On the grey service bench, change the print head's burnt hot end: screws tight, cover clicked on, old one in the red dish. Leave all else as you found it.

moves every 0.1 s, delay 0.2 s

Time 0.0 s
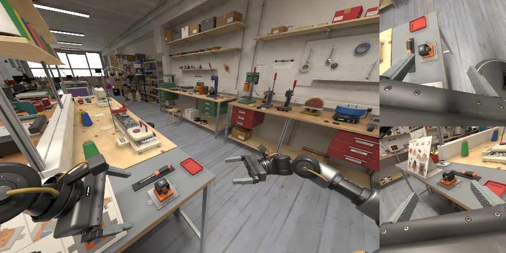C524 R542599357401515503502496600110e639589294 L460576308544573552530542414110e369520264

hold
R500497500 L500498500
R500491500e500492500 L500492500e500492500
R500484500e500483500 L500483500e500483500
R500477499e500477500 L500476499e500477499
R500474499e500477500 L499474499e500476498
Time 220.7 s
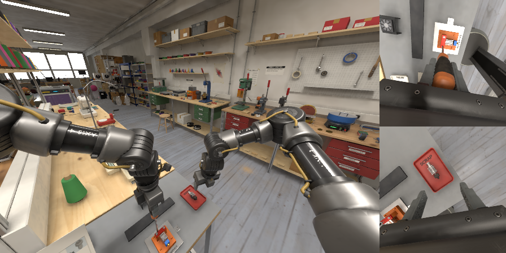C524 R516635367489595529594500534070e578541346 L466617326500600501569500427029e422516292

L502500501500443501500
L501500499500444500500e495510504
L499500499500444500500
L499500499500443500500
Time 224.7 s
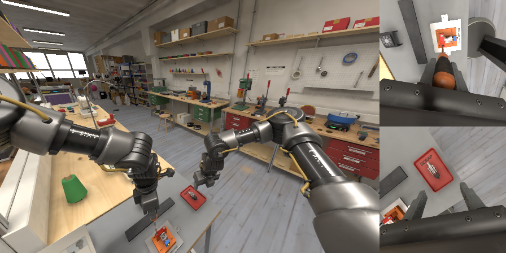C524 R516635367489595529594500534070e578541346 L466619326500600500529500404029e426513291

L500502500500555500500e500502501
L500502500500551500500
L500502500499534500500
hold
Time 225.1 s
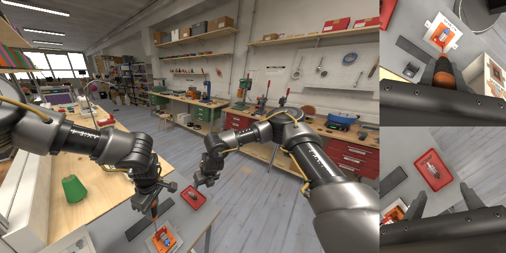C524 R516635367489595529594500534070e578541346 L466619326500600500454500411029e426513291

hold
hold
L499498500500501500500
L499495500500497500500
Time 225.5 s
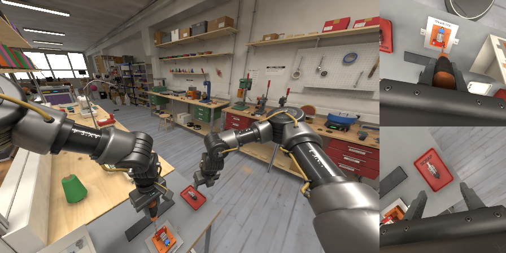C524 R516635367489595529594500534070e578541346 L466619326500600500430500429029e427512291

L500495500500477500500
L500497499500456500500
L500499499500445500500
L499500499500443500500
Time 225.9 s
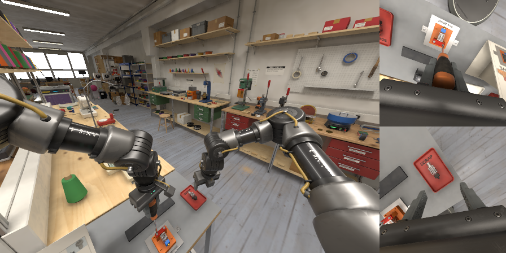C524 R516635367489595529594500534070e578541346 L466618326500600500447500416029e426512290

L499500500500442500500
L500500500500442500500e494509504
L501500499500443501500
L501500499500443501500
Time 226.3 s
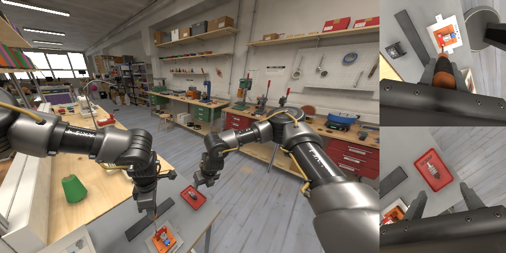C524 R516635367489595529594500534070e578541346 L466617326500600500526500403029e421517292

L500500499500442500500
L500500500500442500500
L500500500500443500500
L500500499500443500500e495510503
